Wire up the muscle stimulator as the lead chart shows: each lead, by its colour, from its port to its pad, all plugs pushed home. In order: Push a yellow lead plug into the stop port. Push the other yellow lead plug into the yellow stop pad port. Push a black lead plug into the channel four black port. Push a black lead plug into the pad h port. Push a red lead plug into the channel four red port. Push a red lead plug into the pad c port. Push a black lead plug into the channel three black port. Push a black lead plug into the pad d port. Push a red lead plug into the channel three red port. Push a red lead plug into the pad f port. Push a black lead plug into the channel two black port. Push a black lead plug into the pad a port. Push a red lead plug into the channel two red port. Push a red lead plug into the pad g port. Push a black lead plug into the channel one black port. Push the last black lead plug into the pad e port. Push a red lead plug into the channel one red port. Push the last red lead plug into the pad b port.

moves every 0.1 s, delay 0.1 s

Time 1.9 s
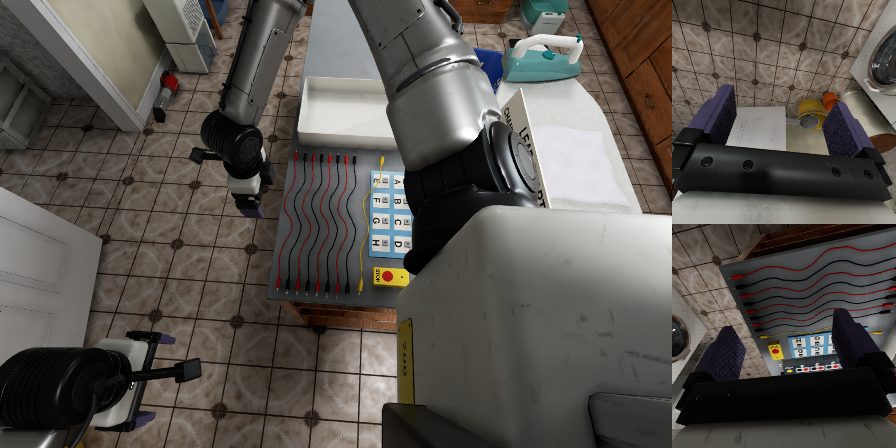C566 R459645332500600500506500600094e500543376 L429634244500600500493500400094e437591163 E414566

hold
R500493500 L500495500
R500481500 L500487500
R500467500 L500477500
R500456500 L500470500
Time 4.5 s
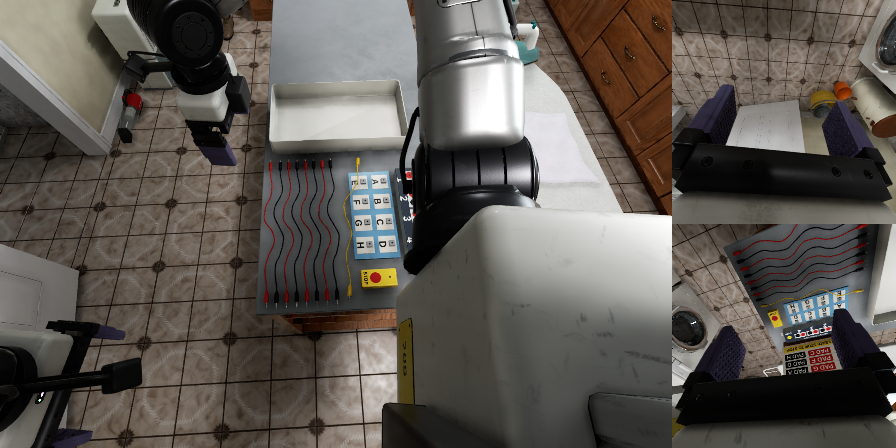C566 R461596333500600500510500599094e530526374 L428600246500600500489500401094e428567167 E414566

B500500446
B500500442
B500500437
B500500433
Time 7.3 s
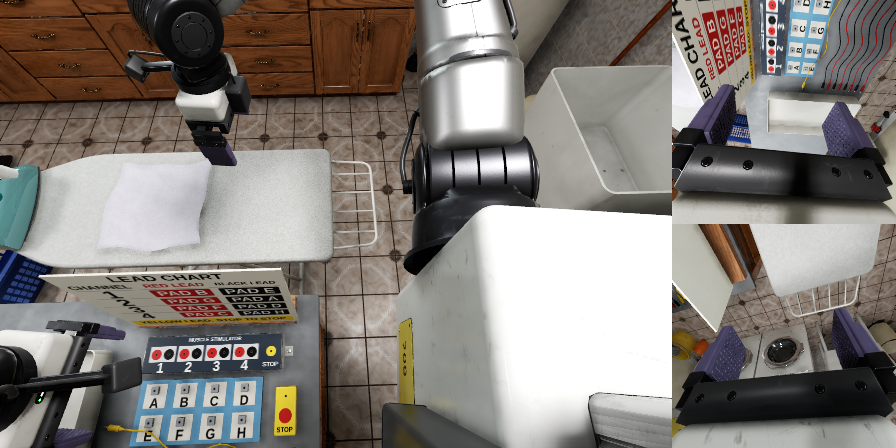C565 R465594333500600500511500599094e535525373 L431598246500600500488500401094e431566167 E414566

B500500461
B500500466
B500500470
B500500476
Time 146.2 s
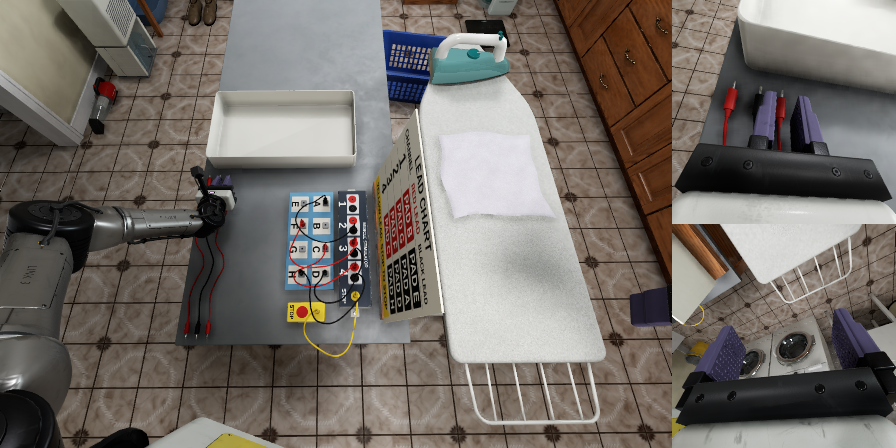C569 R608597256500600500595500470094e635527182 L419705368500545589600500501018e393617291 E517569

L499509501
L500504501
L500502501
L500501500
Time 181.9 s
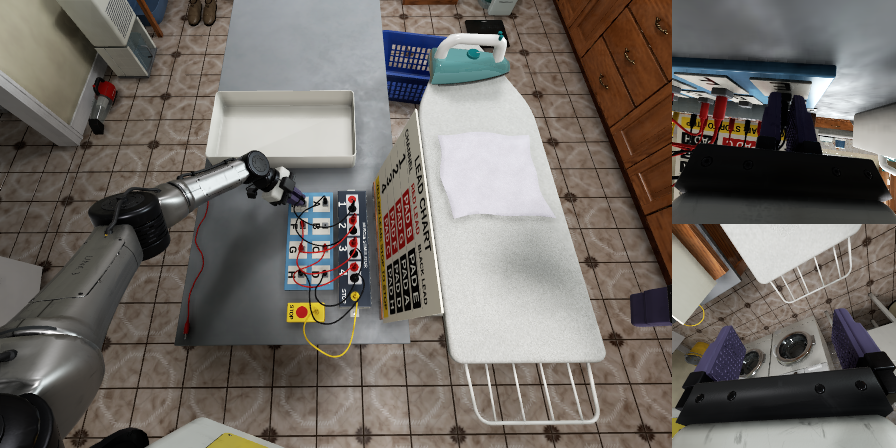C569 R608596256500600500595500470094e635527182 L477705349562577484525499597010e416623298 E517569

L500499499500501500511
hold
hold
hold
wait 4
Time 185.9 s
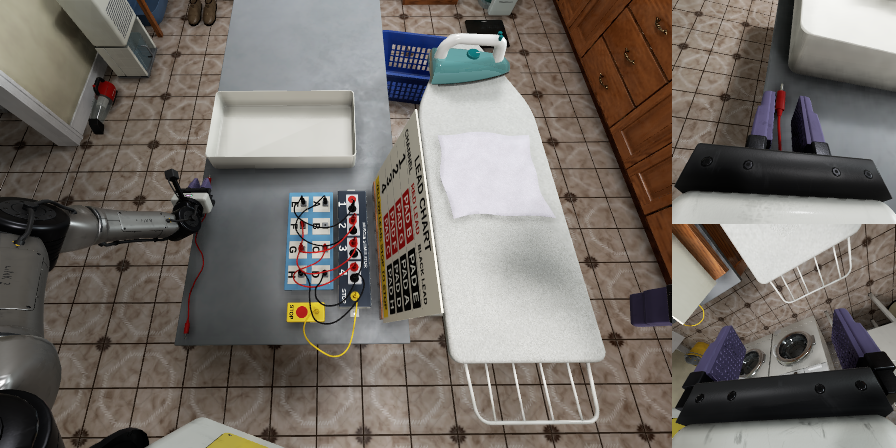C569 R608597256500600500595500470094e635527182 L404703363499545589600500501021e383610289 E517569

hold
L500505511
L499510520
L500512517
L500512507
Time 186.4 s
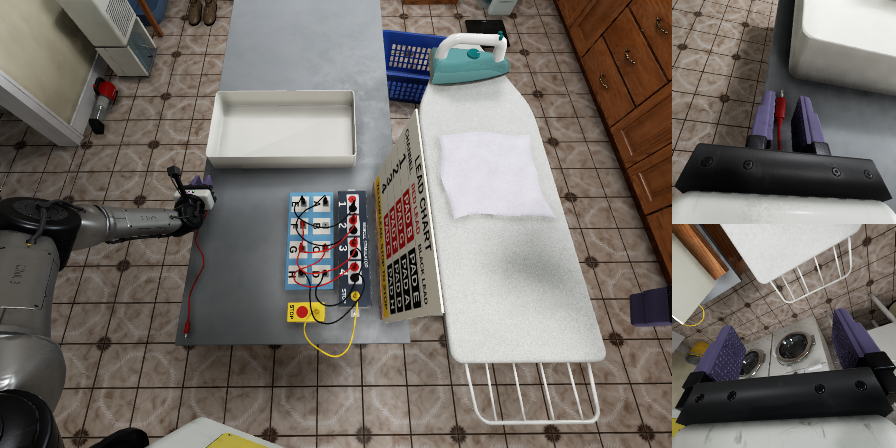C569 R608597256500600500595500470094e635527182 L404705369499545589600500501021e389614290 E517569

L500509501
L500504500
hold
L499501500
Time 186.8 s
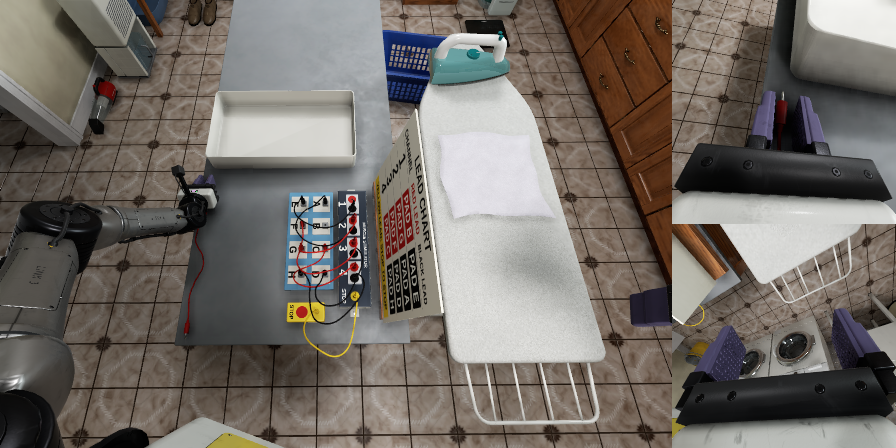C569 R608597256500600500595500470094e635527182 L404709370499545589600500501021e391617290 E517569

L499501500500500500479
L500500500
hold
hold
hold
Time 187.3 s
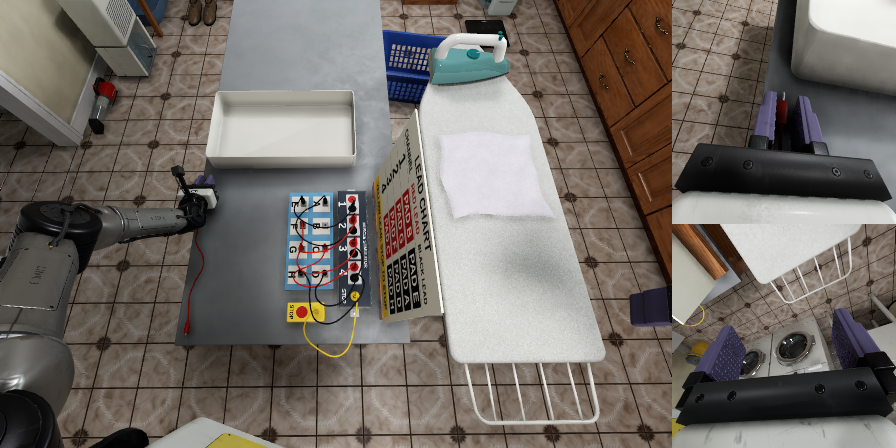C569 R608597256500600500595500470094e635527182 L404709370499545589600500501012e391617290 E517569

hold
hold
hold
L502491500499499499500
L506480499499497496500
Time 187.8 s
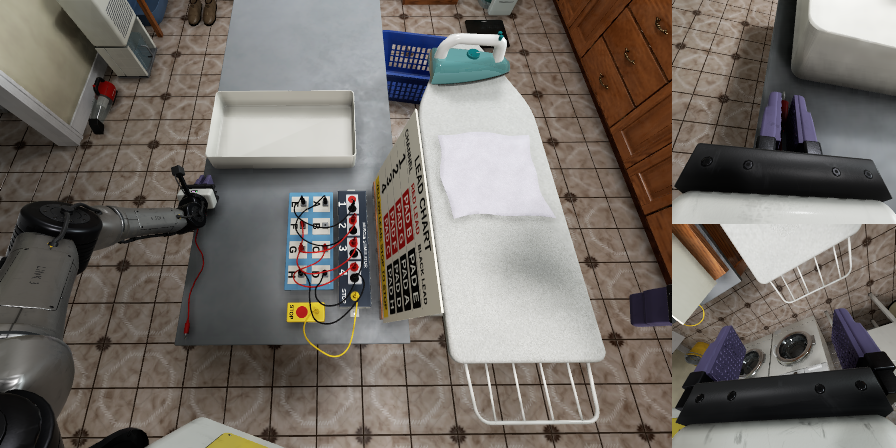C569 R608597256500600500595500470094e635527182 L404708369499545589600500501010e390615290 E517569

L513470499498494491500
L523466497496492487500e482471504
L534464495493491482500e486472506
L541465495492489479500
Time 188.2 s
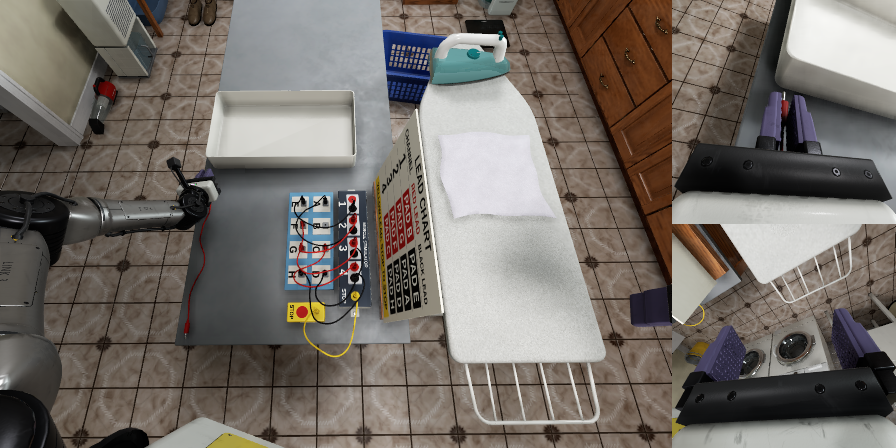C569 R608597256500600500595500470094e635527182 L412695368497550586598484512010e382603292 E517569

L544470494490489479500
L547473493489489479500
L548476493488489478500
L548480493487490478500
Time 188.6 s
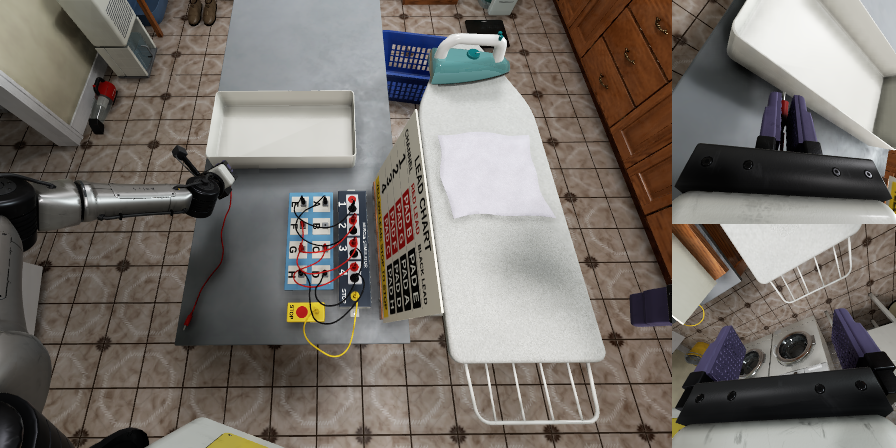C569 R608597256500600500595500470094e635527182 L431682365502563577585458533010e381597294 E517569

L549484493485490479500e512490514
L549487492484490480500
L550488492483491481500
L551491491482491482500
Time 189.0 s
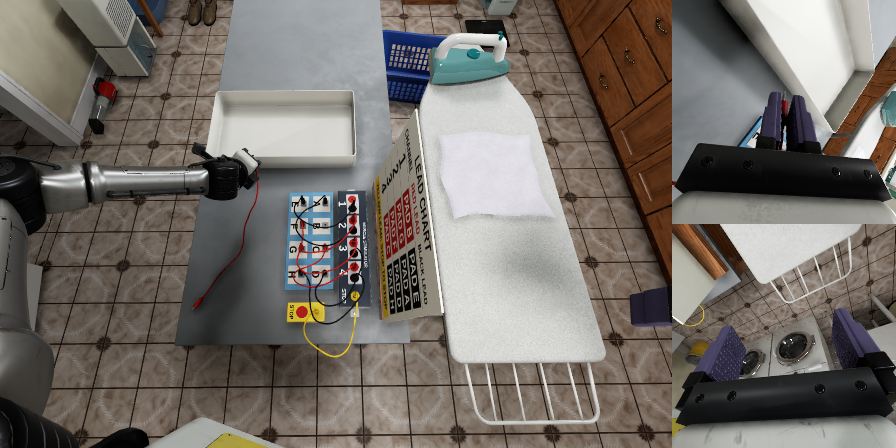C569 R608597256500600500595500470094e635527182 L453675361513577562562445556010e388594300 E517569

L552492492481490483500
L552494491480490484500
L553496490480490485500
L553499489480490486500e532504514
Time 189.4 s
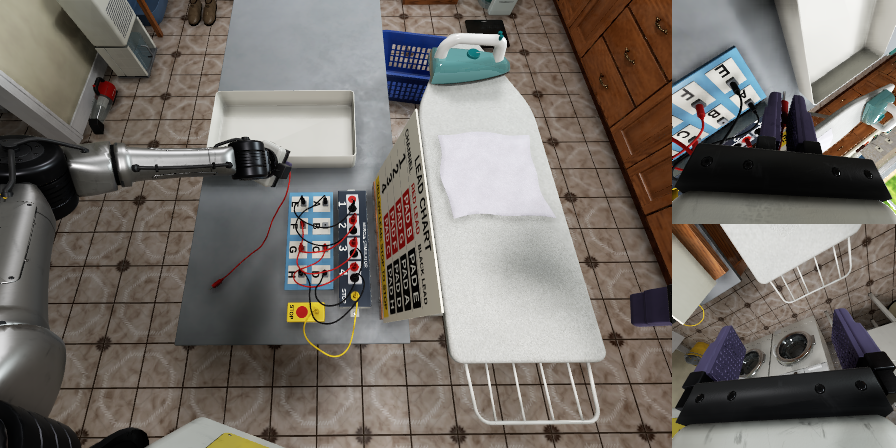C569 R608597256500600500595500470094e635527182 L476671357527587541538452579010e400595307 E517569

L554503489479490487500e536507513
L554507490479489488500e540513510
L552517489479488490500e543520505
L547527490480489491500e544526500
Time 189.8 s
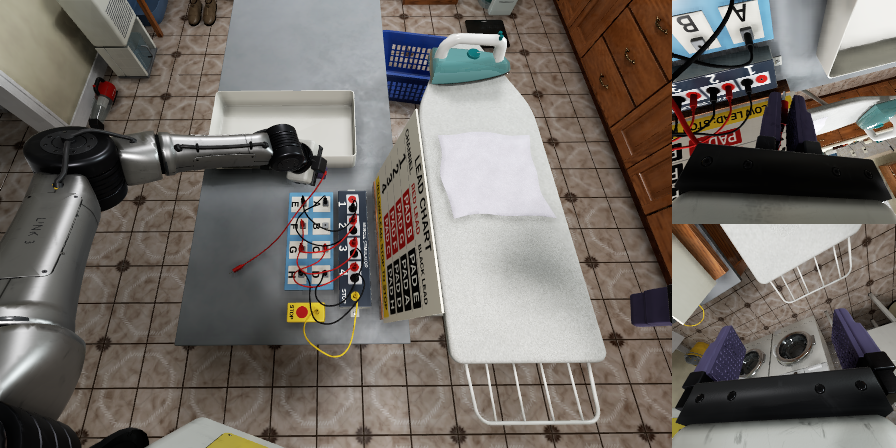C569 R608596256500600500595500470094e635526182 L500673353539591517516475595010e417601311 E517569

L534534492483490493500
L521536494487492495500
L509532497492495497500
L503525499496497499500
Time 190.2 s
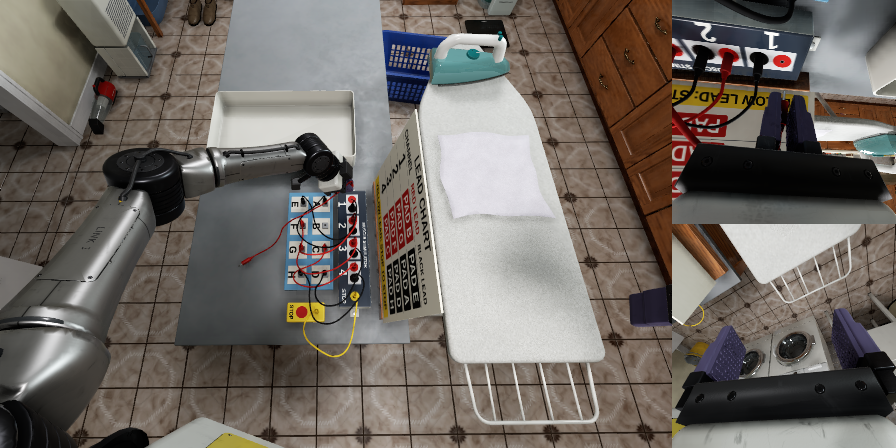C569 R608597256500600500595500470094e635527182 L513689349546589501501498600010e431613308 E517569

L500516500
L500509500
L500504501
hold
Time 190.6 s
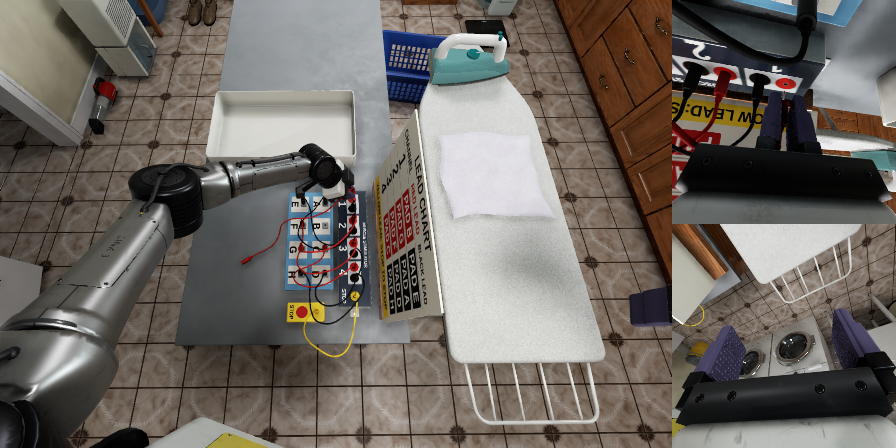C569 R608597256500600500595500470094e635527182 L514695349546589500500500600010e434616306 E517569

hold
hold
L499500500
L499501500
